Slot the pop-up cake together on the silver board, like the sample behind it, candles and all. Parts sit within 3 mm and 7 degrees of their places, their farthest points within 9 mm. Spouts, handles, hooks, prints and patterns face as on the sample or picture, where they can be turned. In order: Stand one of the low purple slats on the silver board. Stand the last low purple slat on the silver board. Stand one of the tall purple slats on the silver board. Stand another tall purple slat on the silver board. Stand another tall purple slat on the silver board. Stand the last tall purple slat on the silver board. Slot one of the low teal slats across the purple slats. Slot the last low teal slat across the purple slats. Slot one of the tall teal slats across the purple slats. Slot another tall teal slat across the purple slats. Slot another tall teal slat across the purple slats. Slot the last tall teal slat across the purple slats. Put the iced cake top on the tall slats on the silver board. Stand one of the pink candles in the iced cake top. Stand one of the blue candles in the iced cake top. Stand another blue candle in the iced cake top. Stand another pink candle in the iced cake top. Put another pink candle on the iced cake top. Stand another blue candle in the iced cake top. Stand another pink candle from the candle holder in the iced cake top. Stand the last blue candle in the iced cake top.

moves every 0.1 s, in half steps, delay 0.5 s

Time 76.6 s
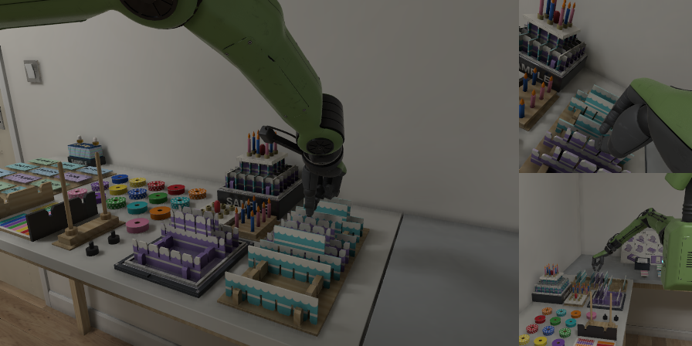C517 R524565408490598516547491588000t515536625i516558625m506543574r490540566e476477341

R494534501492516483500
R496528501490514485500
R498516502493508489500
hold
hold
hold
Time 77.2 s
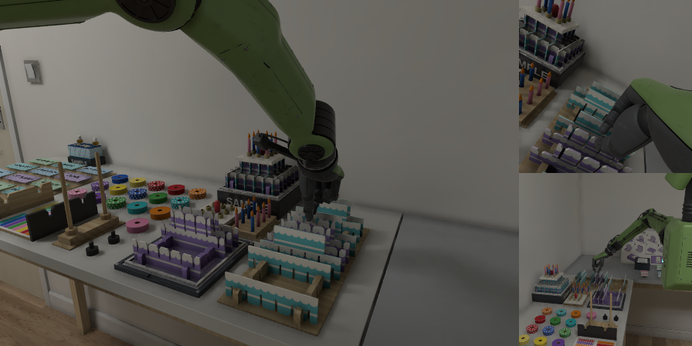C517 R524569408495599515550490586000t515536625i516558625m506543574r490540566e476478340

hold
Rt500505500i500497501
Rt500506500i500496501
Rt500506500i501494500
Rt500504498i501495498
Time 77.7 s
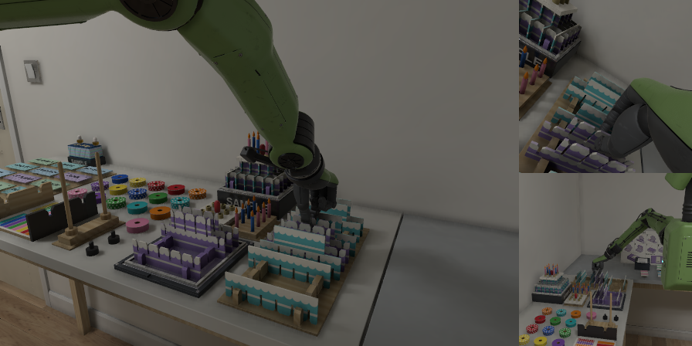C517 R524572408504599510554489583000t515536625i516558625m506543574r490540566e476478341

Rt500507497i501492497m500500497r500501498
Rr500500497
Rt501507498m500500497r500500497
Rm500500497r500500497
Rm500500497r500500497
